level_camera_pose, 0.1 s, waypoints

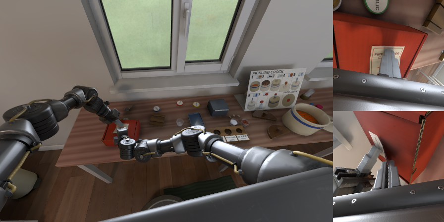R -279 657 384, -50 51 70, 0 81 -59, 4. L -290 668 449, 43 90 0, 90 -43 0, 0. Base. Camera 762, 0 77 64, 100 0 0
R430664346450551570500581441004 L428667362543590500590457500000 B500500500

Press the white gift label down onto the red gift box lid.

R430663345449552569501580441009 L427668362543590500590457500003
